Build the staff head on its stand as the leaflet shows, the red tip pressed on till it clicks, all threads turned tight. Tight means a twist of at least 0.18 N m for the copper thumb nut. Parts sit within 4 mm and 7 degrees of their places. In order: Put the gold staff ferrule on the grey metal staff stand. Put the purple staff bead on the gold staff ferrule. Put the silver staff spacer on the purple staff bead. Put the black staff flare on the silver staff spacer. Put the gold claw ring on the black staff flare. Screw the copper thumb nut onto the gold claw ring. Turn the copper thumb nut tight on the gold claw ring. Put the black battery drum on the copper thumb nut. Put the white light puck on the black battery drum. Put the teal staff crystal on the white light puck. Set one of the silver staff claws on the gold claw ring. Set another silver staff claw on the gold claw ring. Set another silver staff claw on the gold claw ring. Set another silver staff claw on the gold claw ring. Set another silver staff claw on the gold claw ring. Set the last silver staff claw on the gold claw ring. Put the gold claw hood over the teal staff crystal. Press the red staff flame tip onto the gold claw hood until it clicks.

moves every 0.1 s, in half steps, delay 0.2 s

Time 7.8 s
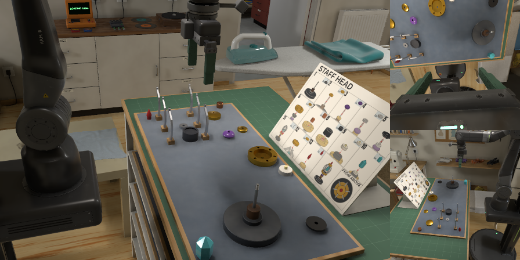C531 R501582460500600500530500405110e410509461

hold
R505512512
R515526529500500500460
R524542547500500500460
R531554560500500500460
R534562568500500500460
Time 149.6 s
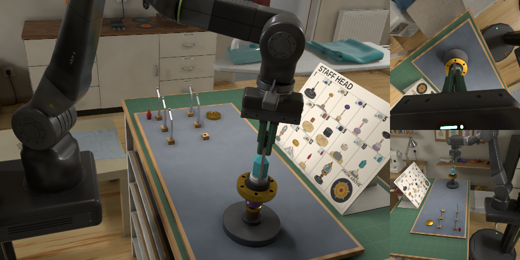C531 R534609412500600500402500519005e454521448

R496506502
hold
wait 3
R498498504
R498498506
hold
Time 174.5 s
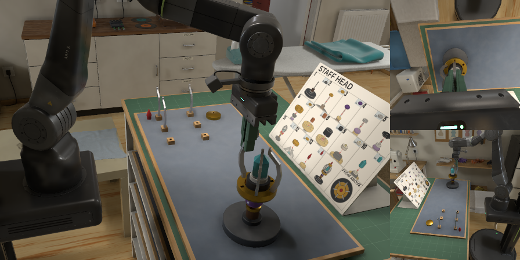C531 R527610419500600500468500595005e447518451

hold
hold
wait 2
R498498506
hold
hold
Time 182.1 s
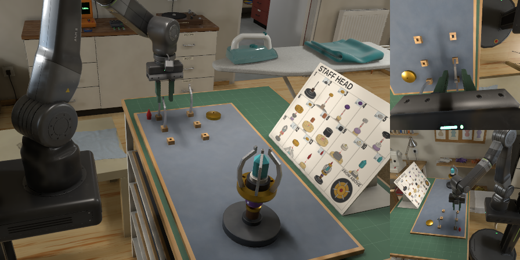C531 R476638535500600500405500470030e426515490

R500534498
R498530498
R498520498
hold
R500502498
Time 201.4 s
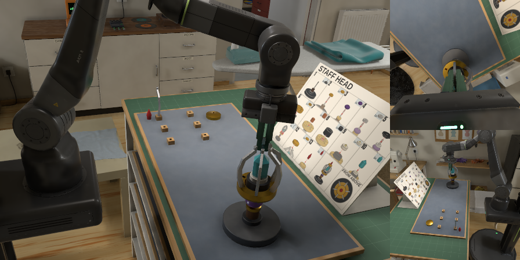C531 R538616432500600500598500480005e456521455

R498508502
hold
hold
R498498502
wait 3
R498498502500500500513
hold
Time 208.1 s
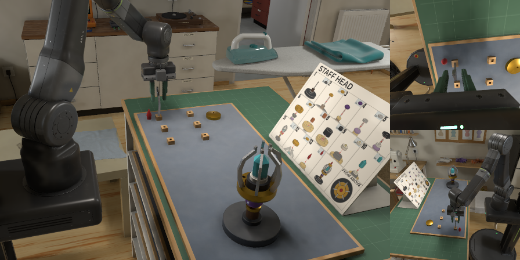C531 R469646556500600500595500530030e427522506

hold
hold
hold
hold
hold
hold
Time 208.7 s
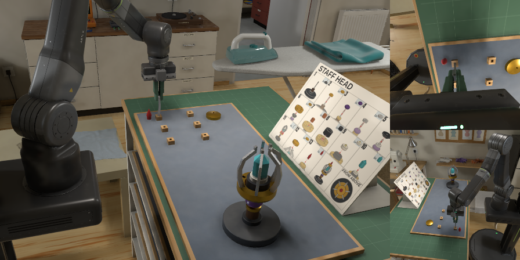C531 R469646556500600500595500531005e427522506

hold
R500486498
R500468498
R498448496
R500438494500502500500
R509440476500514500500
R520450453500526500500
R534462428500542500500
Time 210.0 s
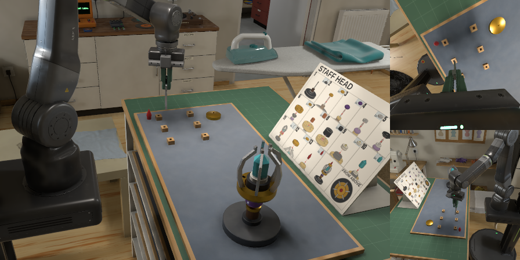C531 R478627536500600501600500491005e424513485

R550482396498560498500
R550482396498560500500
R549480398498560500500
R549480398500560500500
R549480398500560498500
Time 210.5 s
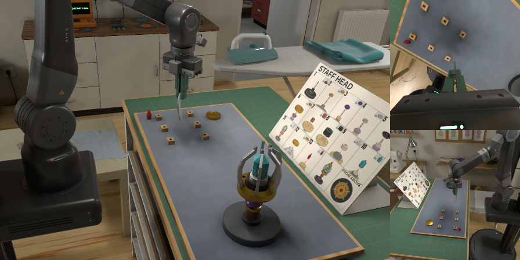C531 R491622509500600501580501440005e423511474

R550482396498560500500
R549482398498560500500
R549480398498560500500
R548480396498560500500
R550482396498560500500
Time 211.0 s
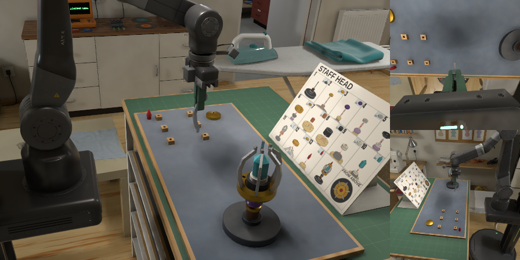C531 R505617479500600501530501405005e427511467

R551482399498560500500
R551480399498560500500
R549480398498560500500
R547482398498560500500
R545488402498556498500
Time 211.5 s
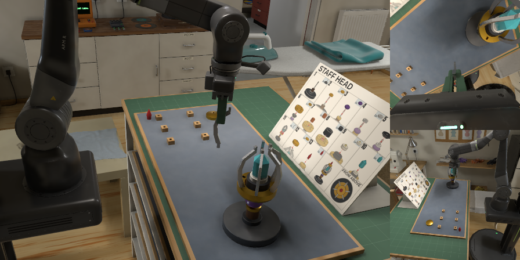C531 R517612454500600501481501402005e434513462

R541494412498552498500
R529506437500538500500
R518516463500522500500
R507514484498510500500
hold
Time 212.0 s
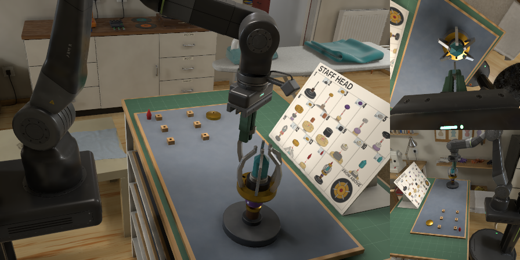C531 R529611429500600501436500423005e447517455

hold
hold
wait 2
R496498504
hold
R496500504
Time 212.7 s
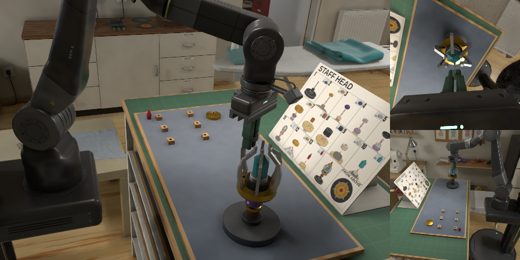C531 R529612428500600500434500425005e448518455

hold
hold
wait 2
R498504500
R498508500
R498510500
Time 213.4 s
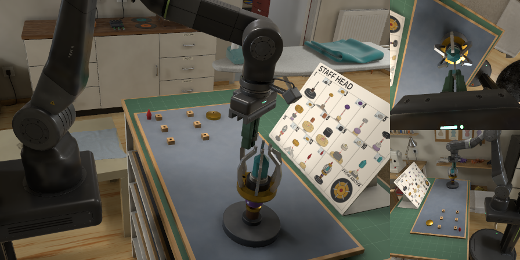C531 R529612429500600500434500425005e448517455

R498508500
R496508500
R496510502500500498500
R498510502
R498508500
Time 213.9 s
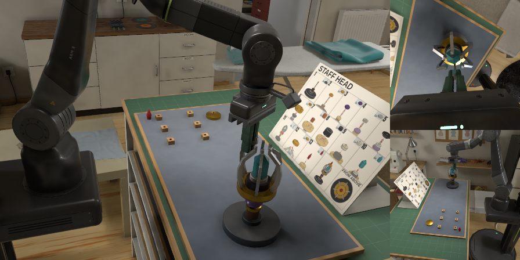C531 R529615428500600500434500425005e449518455

R498508500
R498508502
hold
hold
R498498500
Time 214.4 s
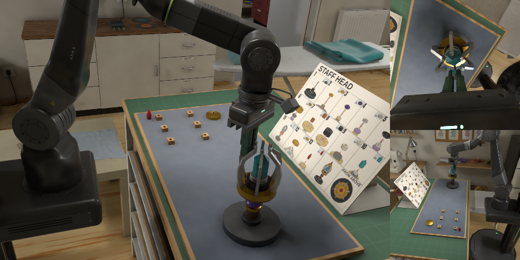C531 R529617428500600500434500425005e449518455

hold
hold
hold
R498498502500500500513
hold
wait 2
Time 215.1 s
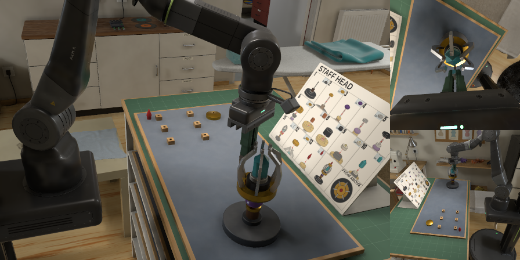C531 R529617428500600500434500425005e450518455

hold
hold
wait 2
R498482500
R498460502
R496436506
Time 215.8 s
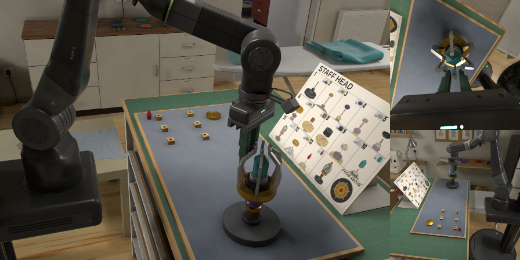C531 R529617428500600500434500425018e450518455

R495422516
R494432534
R493458554500500500540
R492492576500500500540
R491520592500500500540
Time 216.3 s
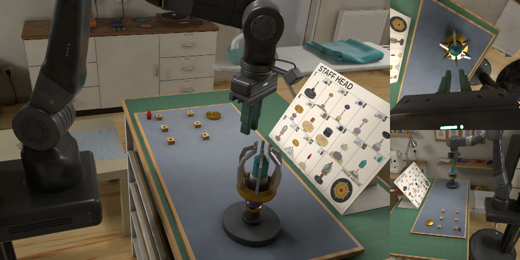C531 R528601433500600500434500425018e442515457

R491536600500500500540
R491540600500500500540
R491542598502500500522
R491544598
R489542598
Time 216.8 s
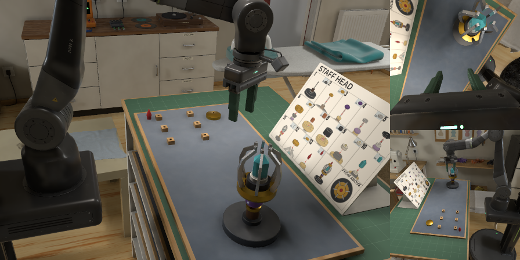C531 R527607455500600499434500425058e441515463

R489542598
R491542598
R491542598
R491542598
R491542596
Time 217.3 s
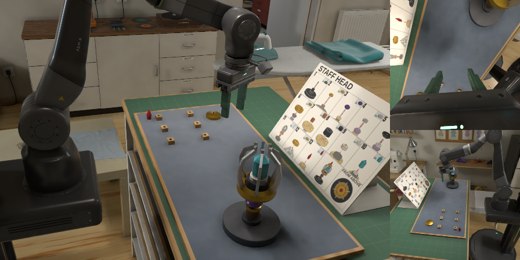C531 R525620484500600500434500425075e445517475

R489542596
R489542596
R491542598
R491542598
R491542596
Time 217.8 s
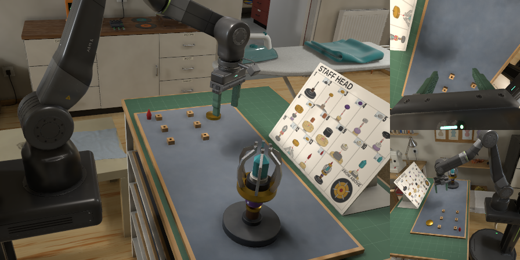C531 R523630508500600500434500425080e449521485

R489542596
R489542596
R491542596
R493542596
R491542596
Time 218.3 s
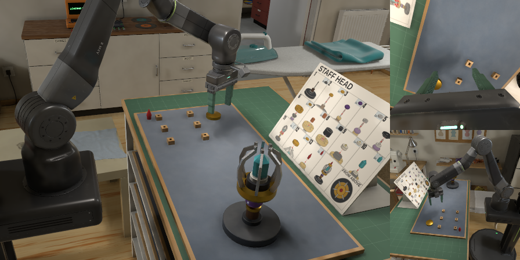C531 R521642534500600500434500425080e454529500

R491540590
R492540580
R493534558
R496526536
R497512516
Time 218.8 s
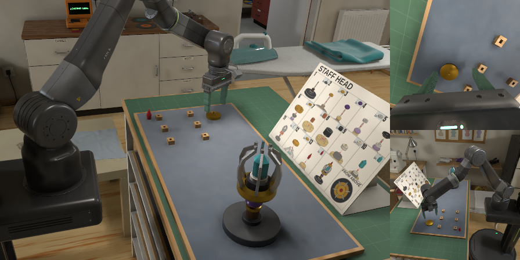C531 R520654559500600500434500425080e458541516

hold
hold
hold
hold
hold
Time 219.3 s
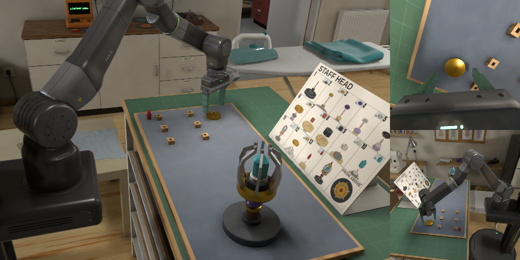C531 R519657564500600500434500425080e458544520

R500498494
hold
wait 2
R500514496
R500530496
R500536498
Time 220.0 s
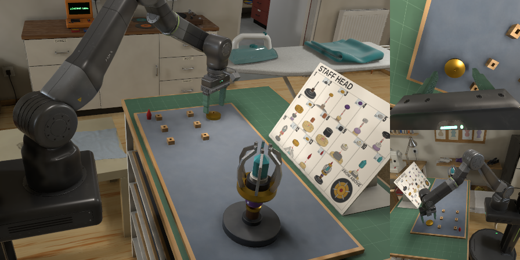C531 R519658564500600500434500425080e459544520

R500530498
R498516498
hold
hold
R500498498500500500460
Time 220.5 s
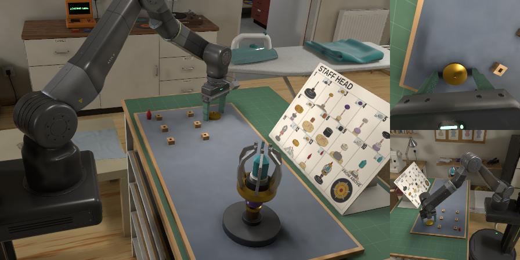C531 R520665564500600500434500425080e461548522

R500498498500500500460
R500498498500500500460
R498498498
R498498498500500500460
R498498498500500500460
R498498498500500500490
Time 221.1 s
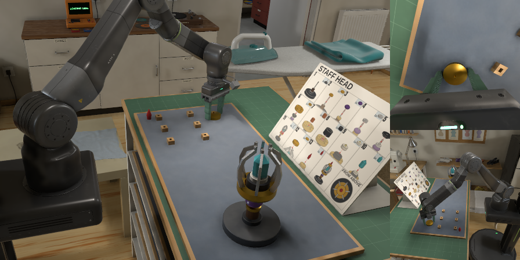C531 R520665564500600500434500425055e461548522

R498498498500500500490
R500498498500500500490
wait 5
R498478494
R499454488
R502432466
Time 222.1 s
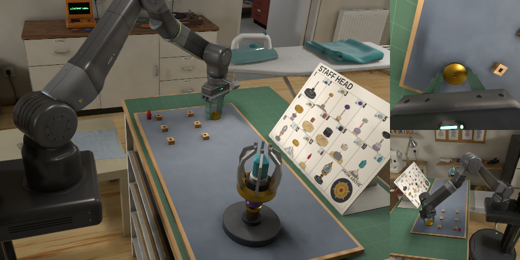C531 R520665564500600500434500425055e461548522

R505424442
R508430418
R511442402
R511450396
R512454394
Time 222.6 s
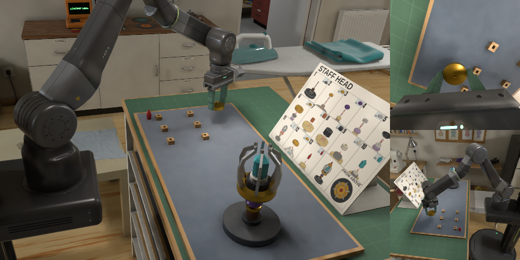C531 R522646547500600500434500425055e456534508

R512456392
R512456392
R512456394
R512456394
R512458392
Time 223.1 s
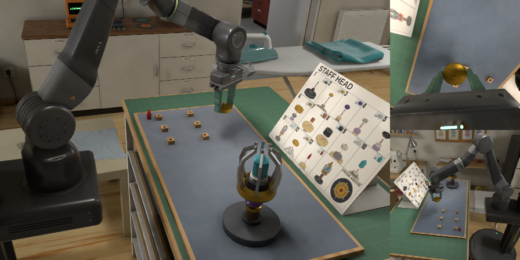C531 R524636522500600500434500425055e454526494

R512456392
R512456394
R512456394
R512458394
R512456394
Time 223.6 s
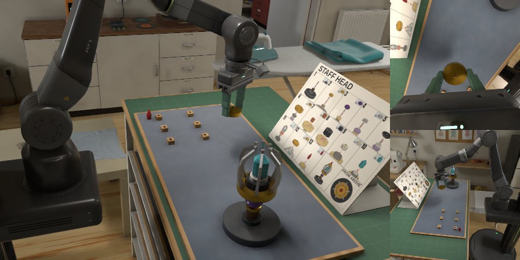C531 R528624494500600500434500425055e449520479

R512456394
R511456396
R511456396
R512456394
R512456394
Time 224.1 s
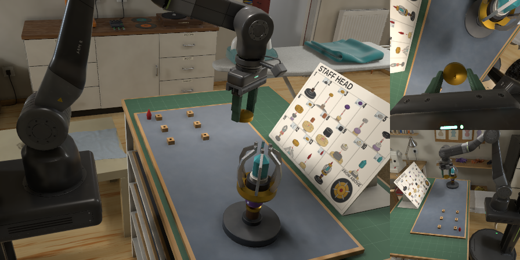C531 R531613465500600500434500425055e446517468

R509458396
R509458396
R511460396
R511476404
R508496418
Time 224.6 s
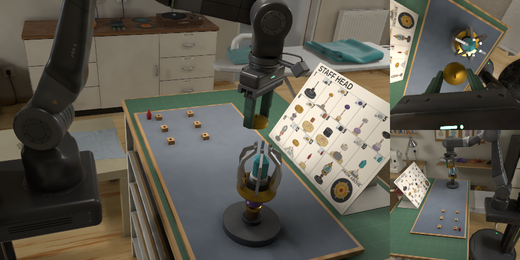C531 R535601434500600500434500425055e448518457

R505514448
R499526474
R498518492
hold
hold
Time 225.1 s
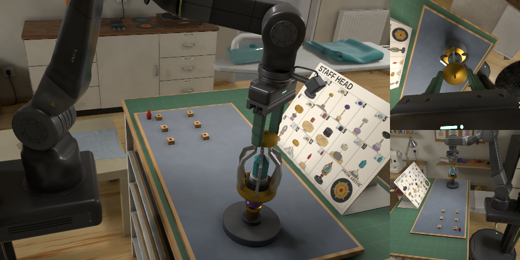C531 R536604422500600500434500425055e452520452

hold
R496500502
R496502502
R498504502
R498508502
R498510502
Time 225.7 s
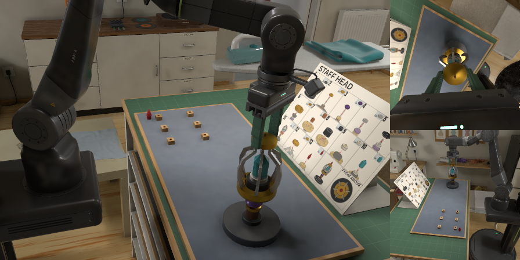C531 R536605422500600500434500425055e453520452

R498508502
R496508502
R496510502
R498510502
R498506502
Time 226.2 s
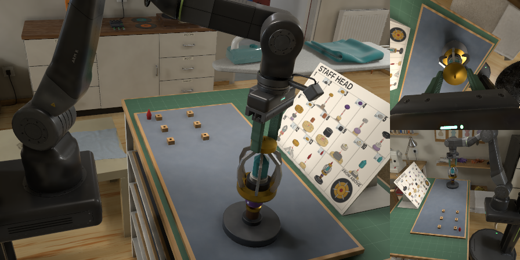C531 R536607422500600500434500425055e453520452

hold
hold
R498502500500500500513
hold
hold
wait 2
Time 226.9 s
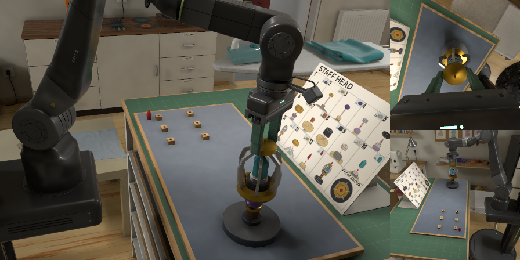C531 R536609422500600500434500425067e454520452

R496496502
hold
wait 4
R496498504
hold
hold
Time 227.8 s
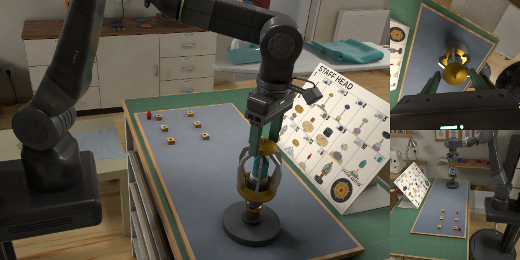C531 R536609422500600500434500425068e453520452

hold
R496480506
R491464512
R478462531500496498500
R467472550500494500476
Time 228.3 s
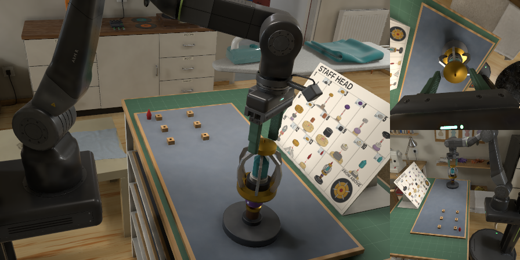C531 R536605423500600500434500425068e452519453

R456494572500492500500
R449518585500490500500
R445530591500488500500
R445532589500490500500
R445534589502490500500
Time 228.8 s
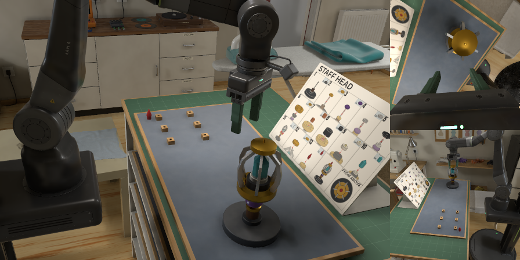C531 R525606442500600500440500420068e440514460

R447534589502490500500
R447534589500488500500
R447534587500488500500
R445534587502490500500
R447534587502490500500
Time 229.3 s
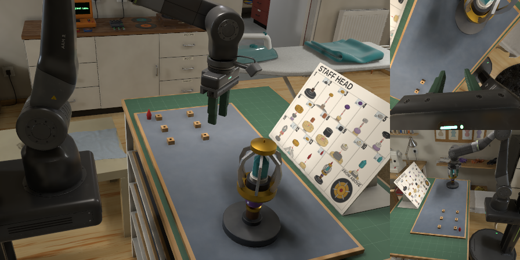C531 R511615466500600499449500414044e430512465

R447534589502490500500
R447536589502488500500
R447536587500488500500
R449534587500490500500
R449534589502490502500
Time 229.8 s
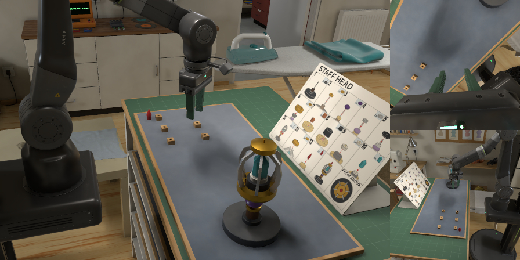C531 R497625490501600499457500410044e425511470

R447536589502490502500
R447536587502490500500
R449534587502488500500
R449534589502488500500
R449536589502490500500
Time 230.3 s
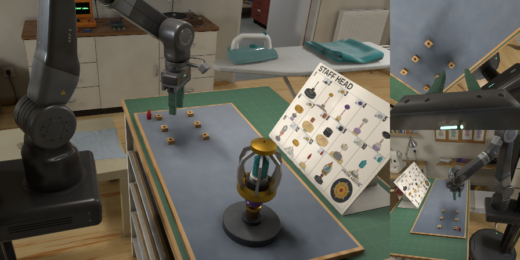C531 R484634514500600499466500406044e425513480

R449536587502490500500
R449534587502488500500
R449534589502488502500
R449536589500490502500
R452536584500490500500
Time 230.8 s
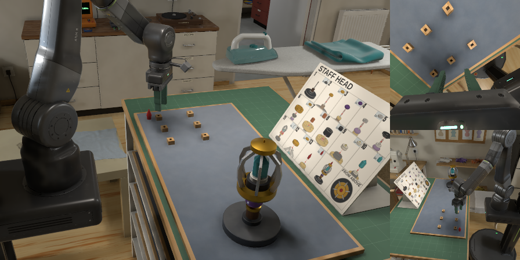C531 R470644538500600500476500403044e426516494

R456534576502490500500
R469530556
R482524535502496500500
R491514516
hold
